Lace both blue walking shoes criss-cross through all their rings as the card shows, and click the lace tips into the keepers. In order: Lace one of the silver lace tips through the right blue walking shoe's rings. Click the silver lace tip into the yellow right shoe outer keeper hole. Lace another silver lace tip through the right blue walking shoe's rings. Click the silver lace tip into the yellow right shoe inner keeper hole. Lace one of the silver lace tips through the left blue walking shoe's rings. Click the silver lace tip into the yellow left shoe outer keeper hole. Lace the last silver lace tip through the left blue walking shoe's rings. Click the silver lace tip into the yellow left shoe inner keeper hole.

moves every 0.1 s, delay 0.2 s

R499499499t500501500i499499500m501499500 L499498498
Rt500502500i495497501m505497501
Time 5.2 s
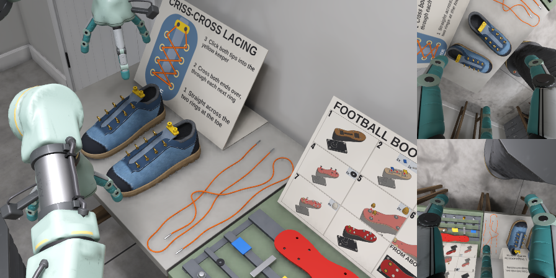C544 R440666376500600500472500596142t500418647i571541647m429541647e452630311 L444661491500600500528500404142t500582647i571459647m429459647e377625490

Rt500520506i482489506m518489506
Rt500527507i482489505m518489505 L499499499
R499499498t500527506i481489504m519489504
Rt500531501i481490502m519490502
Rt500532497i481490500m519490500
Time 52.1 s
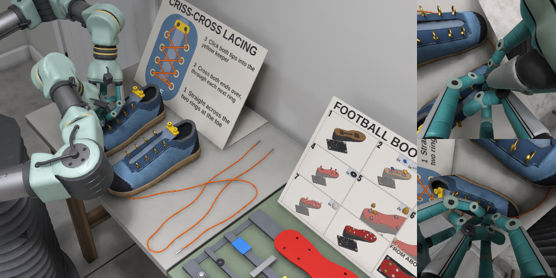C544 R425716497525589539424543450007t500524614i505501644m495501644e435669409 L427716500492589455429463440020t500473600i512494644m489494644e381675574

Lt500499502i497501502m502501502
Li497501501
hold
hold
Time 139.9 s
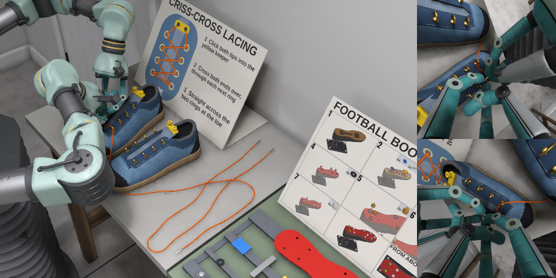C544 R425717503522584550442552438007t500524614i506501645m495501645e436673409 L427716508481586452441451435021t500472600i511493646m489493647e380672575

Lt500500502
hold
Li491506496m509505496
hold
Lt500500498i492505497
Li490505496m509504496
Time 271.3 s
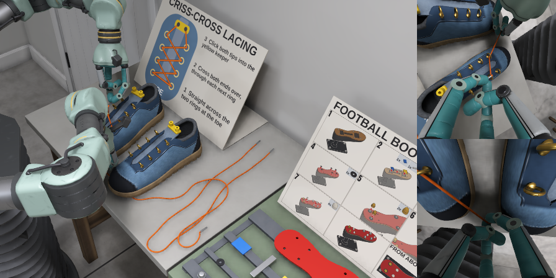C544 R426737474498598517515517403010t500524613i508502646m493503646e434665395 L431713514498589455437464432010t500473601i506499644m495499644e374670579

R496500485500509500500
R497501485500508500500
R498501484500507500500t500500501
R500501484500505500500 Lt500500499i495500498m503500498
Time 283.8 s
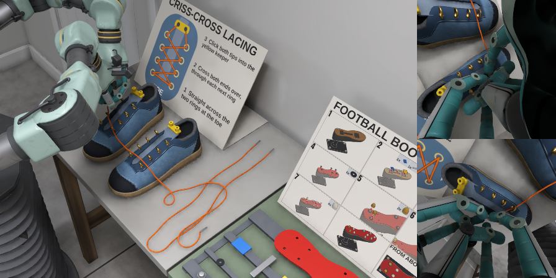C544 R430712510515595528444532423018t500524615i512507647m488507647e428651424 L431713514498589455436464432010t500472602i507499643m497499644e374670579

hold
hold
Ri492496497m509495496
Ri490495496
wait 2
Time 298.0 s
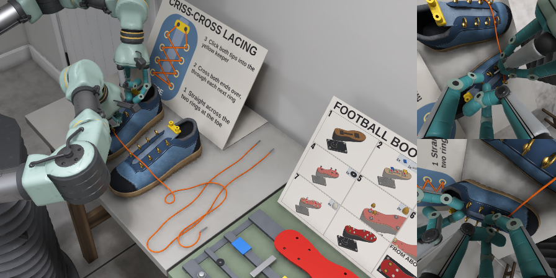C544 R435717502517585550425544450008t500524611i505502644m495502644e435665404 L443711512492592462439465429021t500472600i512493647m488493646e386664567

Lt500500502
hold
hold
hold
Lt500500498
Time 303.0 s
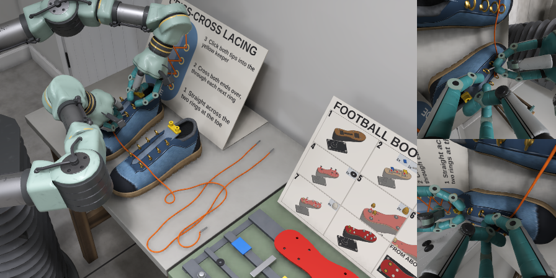C544 R435719503536574557418554480007t500524611i505501644m495502644e436670404 L445713512452583472463452420021t500472600i512493647m488493646e403662536

Lt500500502
hold
hold
R500499501500501501500
R501499502i495500497m504500497 Lt500500498
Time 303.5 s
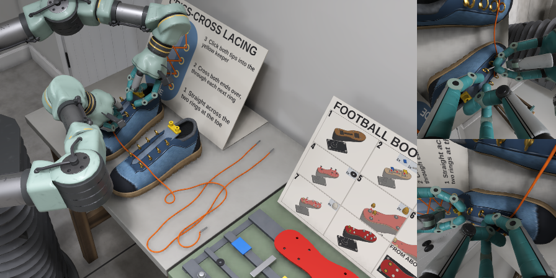C544 R435720503536574557418554480007t500524611i505501644m495501644e436670404 L445713512452583472463452420021t500472602i512493647m488493646e402662537

R502500503502500501500i492501495m506500495
R502500503503498499500t500500501i490501494m508500494
R502500502506494495500t500500502i488500493m511499493
R503501500508491492500i486500492m514498492e502516482
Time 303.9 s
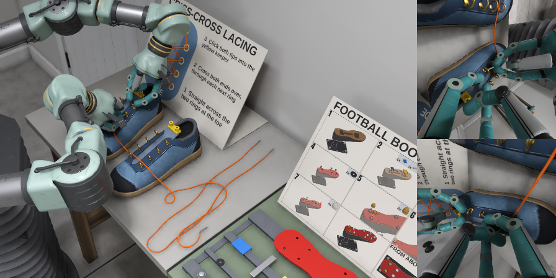C544 R436720504535575556418554481008t500524611i505501644m495502644e436671404 L445713512452583472463452420021t500472601i512493647m488493646e402662537

R503502499510488490500i484499491m516498491 Lt500500501
R503502499511487490500 Lt500500502
R503501500510488491500
R502500500508491492500
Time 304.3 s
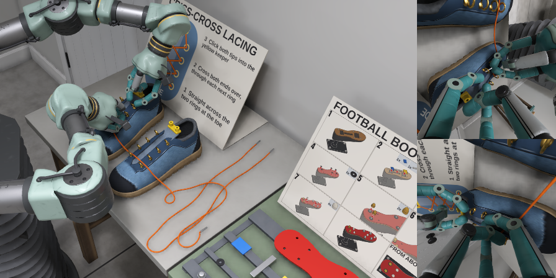C544 R437720505535567565424561478008t500524613i505502643m494502644e436675399 L445713512452583472463452420021t500472600i512493647m488493646e402662537

R501499500505494495500
Lt500500498
hold
hold
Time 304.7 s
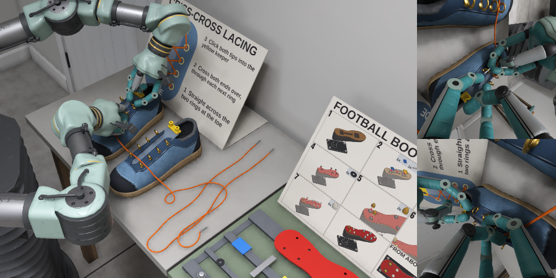C544 R438720505533558575432570476008t500525613i505502644m494503644e436682393 L445713512452583472463452420021t500472602i512493647m488493646e402662537

R499499500
hold
Lt500500501
Lt500500502
hold
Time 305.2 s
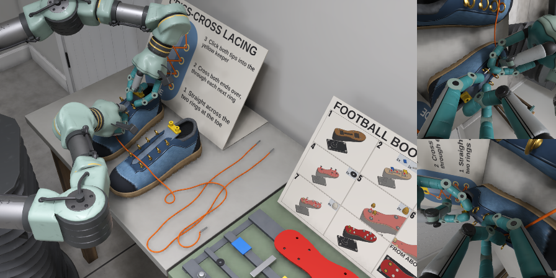C544 R438720505532557576433570476008t500524613i505502644m494503644e436683392 L445713512452583472463452420021t500472601i512493647m488493646e402662537

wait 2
Lt500500498
hold
L497500499
L495503497500499500500
L493507495
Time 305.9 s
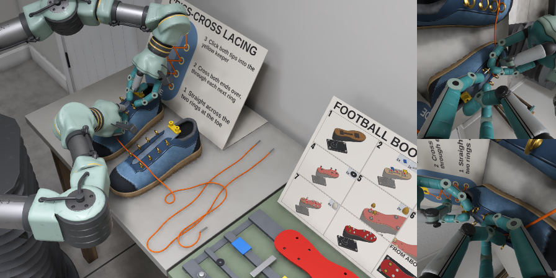C544 R438721505532557576433570476008t500525613i505502644m494503644e436683393 L445713512452583472463452420021t500472600i512493647m488493646e402662537

L491510493t500500501
L490511493500499500500t500500502
L491510494
L492508495
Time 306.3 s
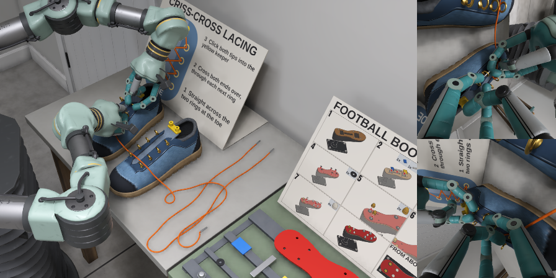C544 R438720505532557576433570476008t500524613i505502644m494503644e436683393 L443716511452583472464452420021t500472601i512493647m488493646e402663540

L494506497
L495504498t500500498
hold
hold
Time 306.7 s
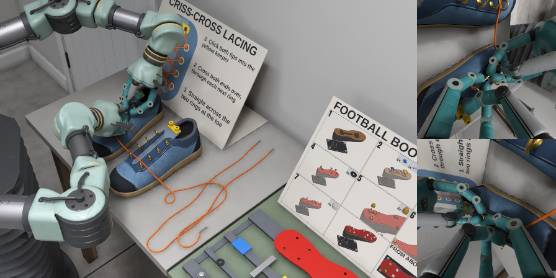C544 R438720505532557576433570476008t500525613i505502644m494503644e436683393 L441719510452583472465452420021t500472602i512493647m488493646e401665543

hold
hold
Lt500500501
Lt500500502
L499499500
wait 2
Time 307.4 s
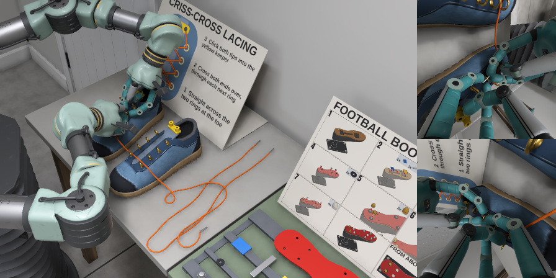C544 R438720505532557576433570476008t500524613i505502644m494503644e436683393 L441719509452583471465452420021t500472601i512493647m488493646e400665544

Lt500500498
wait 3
Lt500500501i490506496m512506495
hold
Lt500500501m511506495
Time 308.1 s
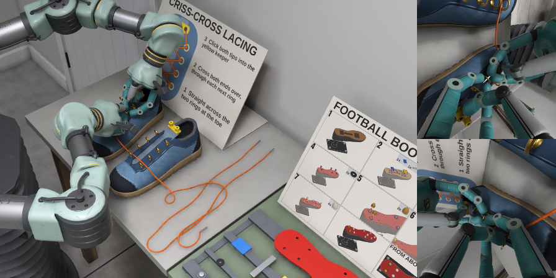C544 R438720505532557576433570476008t500524613i505502644m494503644e436683393 L441719510452583471465452420021t500472600i512493647m488494646e401665544

Lt500500502i489505494m513507494
Lt500500501i484506490m514506492
Li483506489m515506491
Lt500500498i483504489m516505489
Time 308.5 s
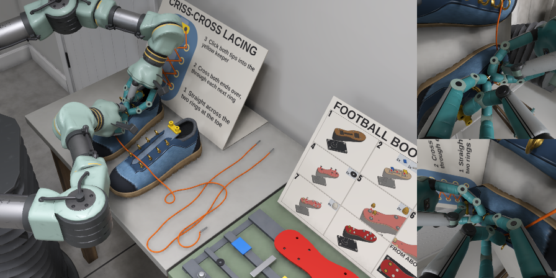C544 R438721505532557576433570476008t500524613i505502644m494503644e436683393 L442719510453583472465452419011t500472602i507497645m495498644e401665544

Li482503489m517504489
Li481502489m518503489
Li480500489m518502489
Li480499488m519501488
Lt500500501i479498488m519500488
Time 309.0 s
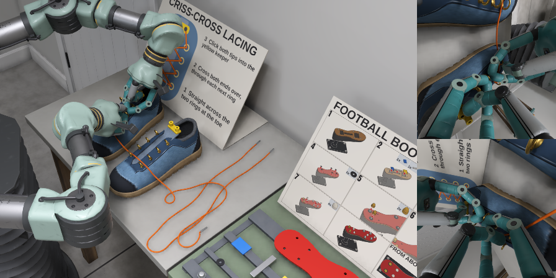C544 R438720505532557576433570476008t500525613i505502644m494503644e436683393 L442719510453583472465452419010t500472601i506499644m495499644e401665544

L498499498m520500488
hold
hold
hold
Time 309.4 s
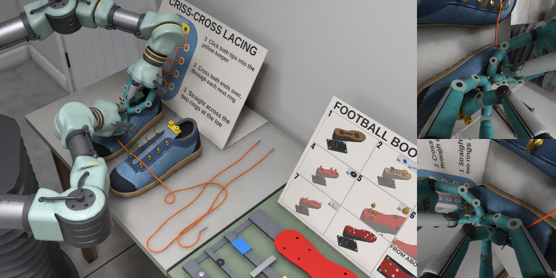C544 R438720505532557576433570476008t500524613i505502644m494503644e436683393 L441719510452583472465452420011t500472601i505496645m495497645e401665543

Rt500499498i509505501m491505501 L498500499
Rt500499499i508505500m492505500
Rm492504499
Rt500500501i506503502m494503502
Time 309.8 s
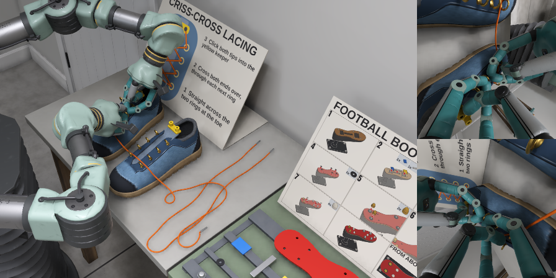C544 R438720505532557576433570476008t500524613i505502643m494503643e436683393 L441719510452583472465452420011t500472601i505496645m494496645e401665543

Rt500500502i501501503m499501503
Rt500500501m502500503
Rt500500498
Rt500500497
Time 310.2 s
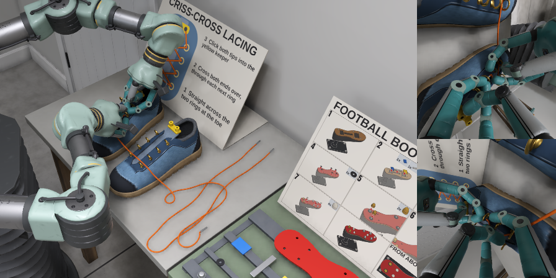C544 R438721505532557576433570476021t500524613i513507645m485508645e436683393 L442719510452583472465452420012t500472601i504495645m495495645e401665543

hold
hold
hold
R497496496t500500501 L498498499502500500500
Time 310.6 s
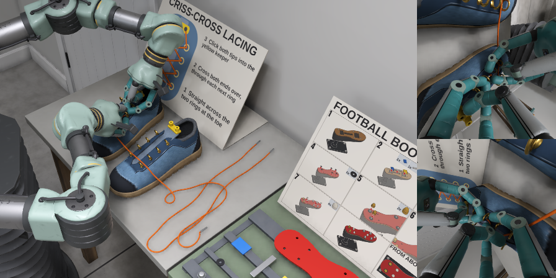C544 R438721505532557576433570476018t500524611i512507646m488507646e436683393 L442719510452583472465452420012t500472602i504494645m495495645e401665543

R494493492 L498498499504500499500
R491489486t500500502 L497497499509501495500
R489487482t500500502 L497497498514502492500
R489488483t500500502 L497497498519503490500
R491491487t500500502 L497497497521503489500
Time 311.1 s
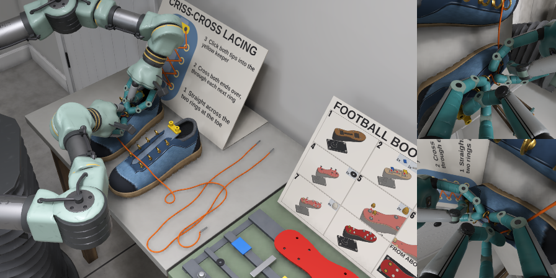C544 R437719504532557576433570476018t500524612i512507646m488507646e436682391 L442719510453584474464454418012t500472601i504494645m495495645e401664543

L497496497522503489500
R497497497 L497496497522503488500
L498496498522503488500
L498496498522503488500
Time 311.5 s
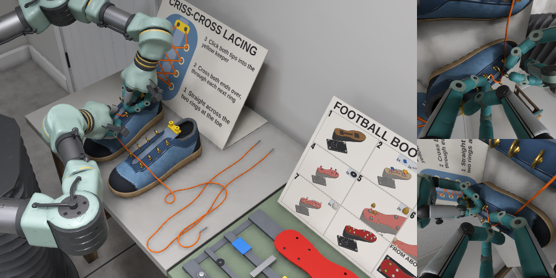C544 R434716498532557576433570476019t500524614i512507646m488507646e435680387 L441719509464593497457480412012t500472601i504494645m495495645e399657542

L498496498521503489500
L499495497520503489500
L501495497517506492500
L504496496513508495500
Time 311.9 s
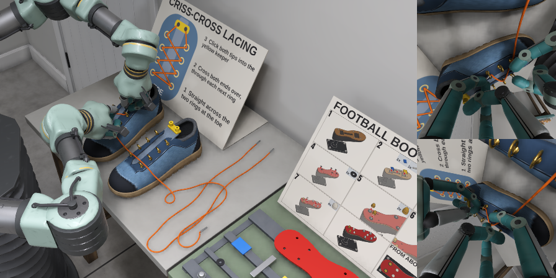C544 R434716498532557576433570476019t500524615i512507646m488507646e435679387 L441718510477595521453508412012t500472601i504494645m495495645e398651538

L506496496510511498500
L508496496508512500500
L508495496505512501500
L507494496503511502500
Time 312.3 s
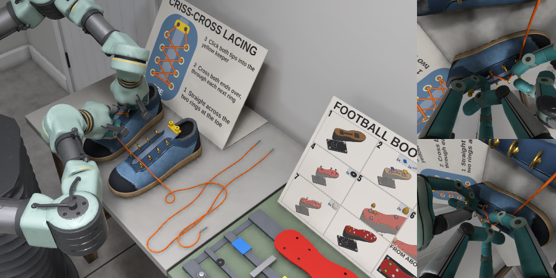C544 R434716498532557576433570476019t500524615i512507646m488507646e435679387 L443717509486591539448527419012t500472601i504494645m495495645e399647531

L504491497501508502500
L500488498499504501500
L497488501492501500500
R499498501499500500500 L494490504486500499500
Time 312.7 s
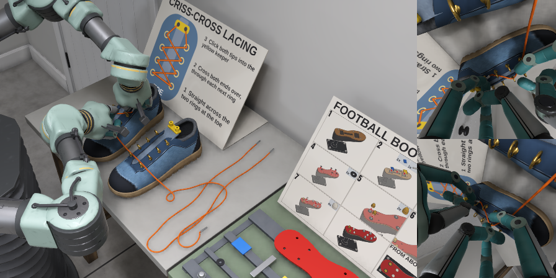C544 R434716498532557576433570476019t500524615i512507646m488507646e435679387 L446715507490589545437529428012t500472602i504494645m495495645e399645526

R500495504495497499500e500485505 L493493507480500498500
R502491508490494499500e499470512 L493496509477500498500
R503487511485491498500 L493497509475500498500
R504484513481490498500 L493497509475500498500
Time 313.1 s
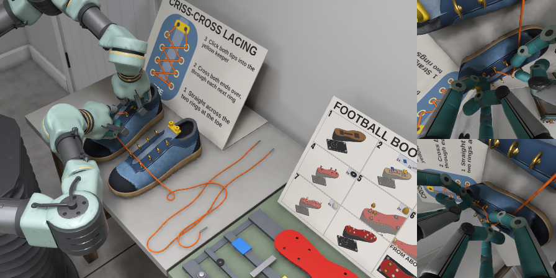C544 R434716498532558575433570475018t500524615i512507646m488507646e435678387 L445712508491594533437521425012t500472601i504494645m495495645e397644534

R505482514479489498500 L493497509475499497500
R505481514479488498500 L493498509475499497500
R504481514479488498500 L494498509475499498500
R503482514479488498500 L494498509475500498500
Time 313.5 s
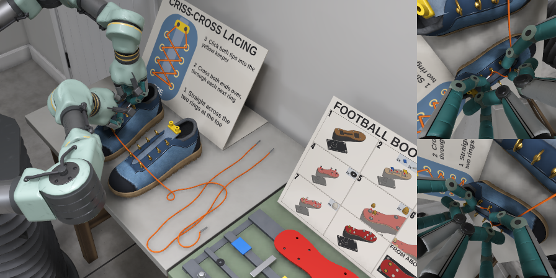C544 R436712502525571566438564455019t500524615i512507646m488507646e434663395 L443712510493600506437500422012t500472601i504494645m495495645e392650551

R502485512483490499500 L494499508475500498500
R501489508488493499500 L493499507476500498500
R500494504493496500500 L494499506479500498500
L495499505483500498500
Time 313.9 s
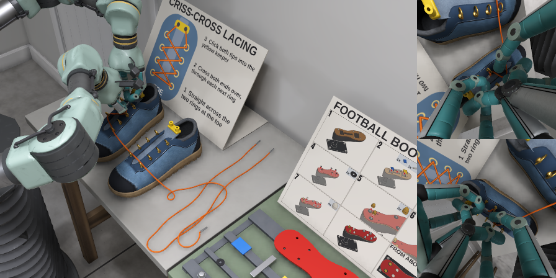C544 R438707505520583552446554435019t500524614i512507646m488507646e430651406 L442711512495598480437482424012t500472601i504494645m495495645e385658565

L497499503489500499500
L498499501
hold
hold
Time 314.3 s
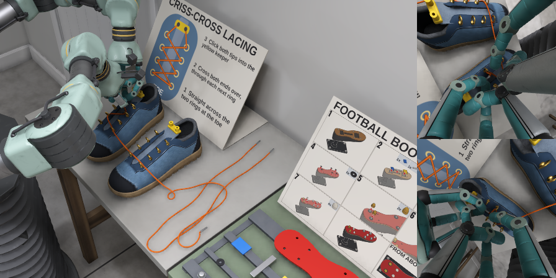C544 R438706507517587546449548428019t500524615i512507646m488507646e429649410 L440711514497590457437465431012t500472601i504494645m495495645e380666573

hold
hold
hold
hold
R499498498 L499499498
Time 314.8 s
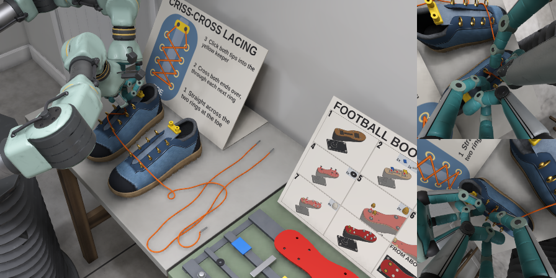C544 R438706507517587546449548428019t500524615i512507646m488507646e429648410 L440711514497589455437464432012t500472601i504494645m495495645e380667574

L500499497
hold
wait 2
L499498499
hold
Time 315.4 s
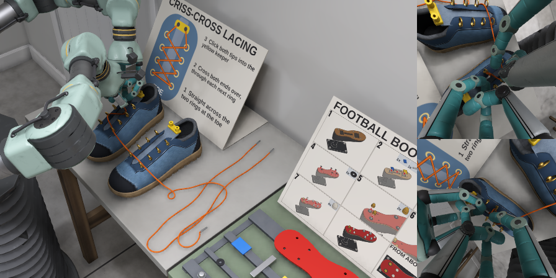C544 R438706507517587546449548428018t500524615i512507646m488507646e429648410 L440711514497589455437464432012t500472601i504494645m495495645e380667573

R499499499500500499500
R500502500502501497500
R500505501503501495500
R500509503506502492500
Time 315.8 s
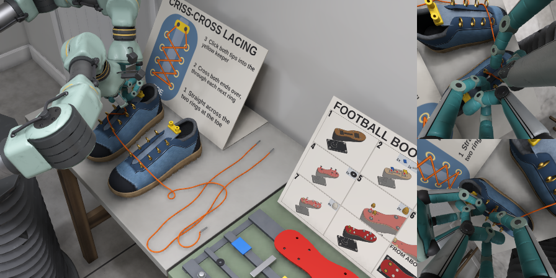C544 R438706507518587546449548428018t500524615i512507646m488507646e429648410 L440711514497589455437464432012t500472601i504494645m495495645e380667573

R501512505507502490500
R500513505506501491500
R500510504504501494500
R499507502
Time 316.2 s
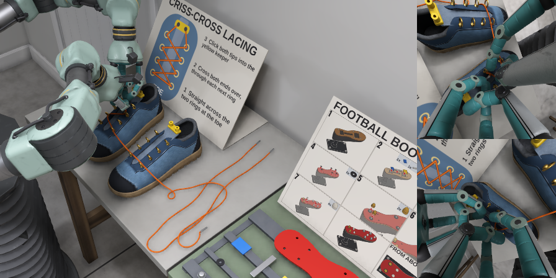C544 R439709508526582550453557433019t500524615i512507646m488507646e430650409 L440711514497589455437464432012t500472601i504494645m495495645e380667573

R500504501
hold
hold
hold
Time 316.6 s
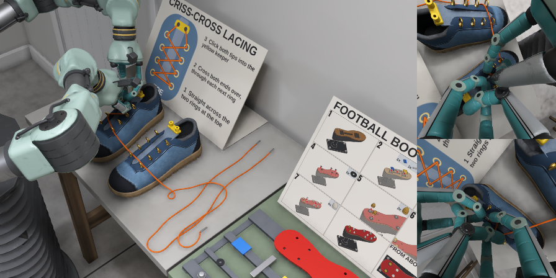C544 R439712510530580552454560434018t500524615i512507646m488507646e430651410 L440711514497589455437464432012t500472602i504494645m495495645e380667573

R499499499
hold
hold
R499499500
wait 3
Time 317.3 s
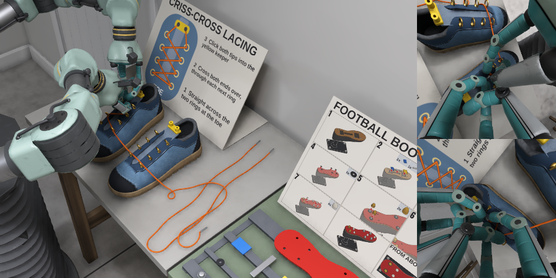C544 R439712510530580552454560434018t500524615i512507646m488507646e431652411 L440711514497589455437464432012t500472601i504494645m495495645e380667573

Ri490494497m509494497
hold
Ri492495497
Ri490495495m508496496
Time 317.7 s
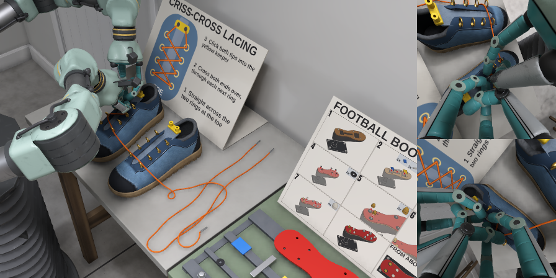C544 R439712510530580552454560434012t500524615i508505646m492504645e431652411 L440711514497589455437464432012t500472602i504494645m495495645e380667573

Ri486494492m512496494
Ri484494489m515495491
Rt500500499i483495489m517496489
Ri482497489m518497489
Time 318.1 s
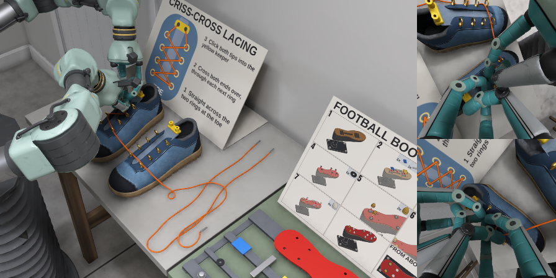C544 R439712510530580552454560434007t500524615i505501645m495501645e431652411 L440711514497590456437464432013t500472601i504494645m495495645e380667573

Ri481498488m519498488
hold
hold
hold
Lt500501498i508495501m494497500
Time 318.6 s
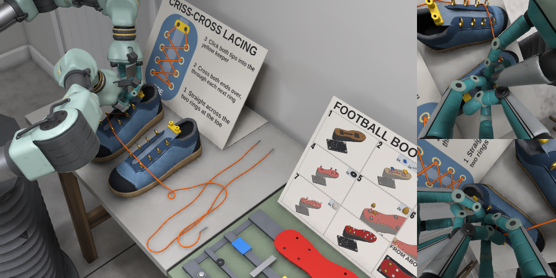C544 R439712510530580552454560434007t500524614i505501644m495501644e431652411 L440711514497590456437464432013t500472602i504494645m495495645e380667573

Lm492496500
Lt500500499i508496500m492496499
Li508496501m493497500
Lt500500501i502500501m499500501
Lt500500502i500503502m501502502
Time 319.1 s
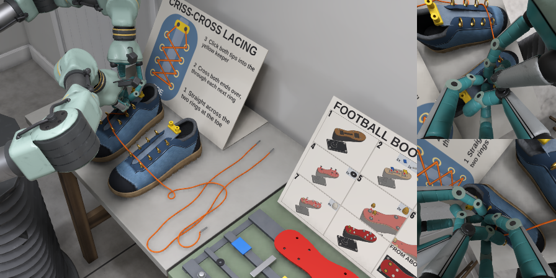C544 R439712510530580552454560434007t500524614i505501644m495501644e431652411 L440711514497589455437464432021t500472600i511490645m489492644e380667573

Li498504501
hold
Li499502500
hold
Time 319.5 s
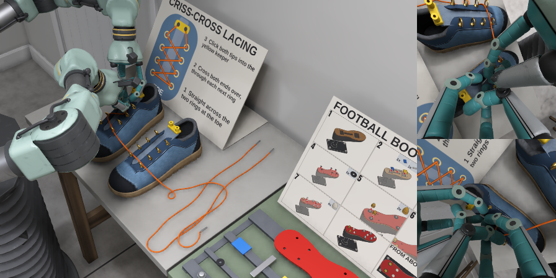C544 R439712510530580552454560434007t500524614i505501644m495501644e431652411 L440711514497589455437464432024t500472601i513491647m487492646e380667573

hold
L500496500m500500501
L501494503
R497499500499499500500 L500492508499501499500t500500499
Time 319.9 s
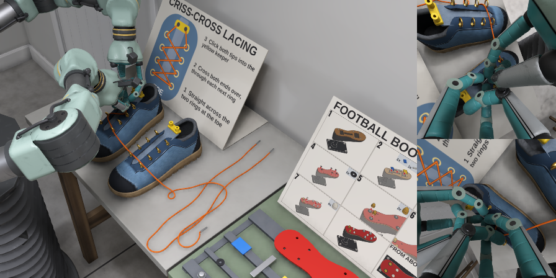C544 R439712510530580552454560434007t500524614i505501644m495501644e431652411 L440711514497589455437464432021t500472602i512493647m488493646e380667573

R494499501497499501500 L498492514499502498500
R488500505493499503500 L494494521498503496500
R483501509489499505500 L491497525498504496500t500500501
R480503511489499505500 L489500525497504496500
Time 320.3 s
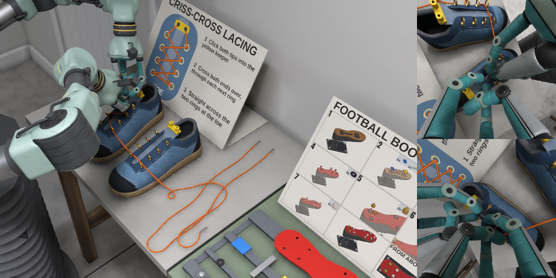C544 R438712510529581551454559433007t500524614i505501644m495501644e430651411 L440710516497589455436464432021t500472601i512493647m488493647e379666574

R482504511491498504500 L490501521498504496500
R487505508494499502500 L493501513
R492504505 L496500506
L498499501500501500500t500500499
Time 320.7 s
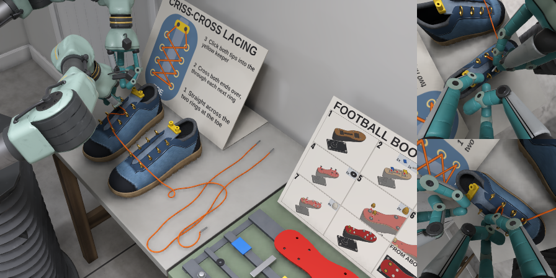C544 R432714514524588541453548426007t500524614i505501644m495501644e428649420 L437709525500588452431465437021t500472602i512493647m488493647e374667579

Lt500500498
hold
hold
R499500500497501502500 L500499499503499503500t500500501
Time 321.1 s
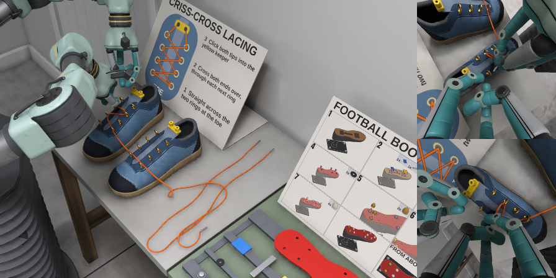C544 R431715515523589540453546425007t500524614i505501644m495501644e427649423 L437710526500588452430465438021t500472600i512493647m488493647e372668580

R500501501493503503500 L501500498505499507500
R502503503489505504500 L502501498508499511500t500500502
R502503504488505504500t500500497i495500497m505500497 L503501498510499514500
R502503503491504503500i492501496m507500496 L502500498510499512500
R501502501i490501494m509500495 L502499498507499509500
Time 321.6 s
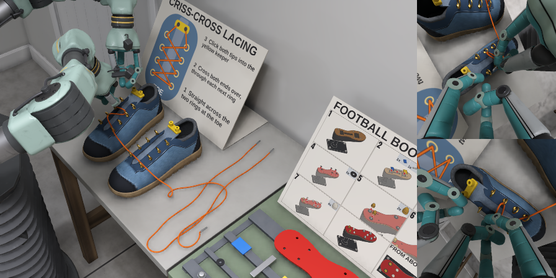C544 R431715516522592533449540424007t500524614i505501644m495501644e426648427 L437710526494589456433464436021t500472602i512493647m488493647e375666577

Ri488501492m512500493 Lt500500498
Ri485500491m514499491 L499499498502499502500
Rt500500501i483499490m516497490
hold
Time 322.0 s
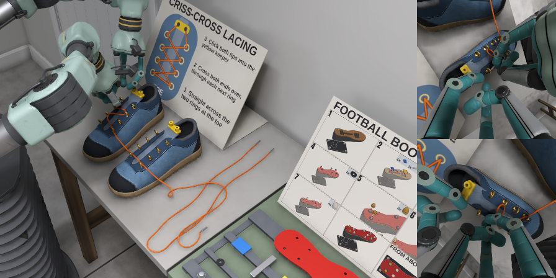C544 R432717516520595525446532422008t500524611i506502644m495502644e424648432 L438711526484592463438462432021t500472602i512493647m488493647e381662571

L499499499t500500501
hold
R500499500500500501500 Lt500500502
R501499500500500502500
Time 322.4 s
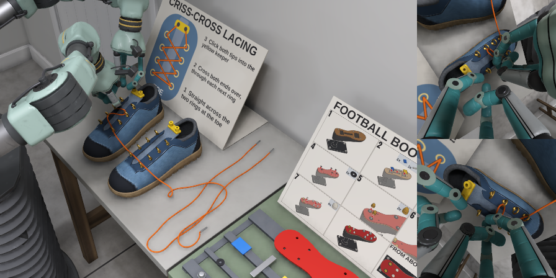C544 R432717516520595525446532423008t500524612i506503644m495503644e424648432 L438711526484592464438462431021t500472601i512493647m488493647e381662571

R502499502500501504500
R503499502501501505500
R503499503503502504500 Lt500500498
R502500502506502501500
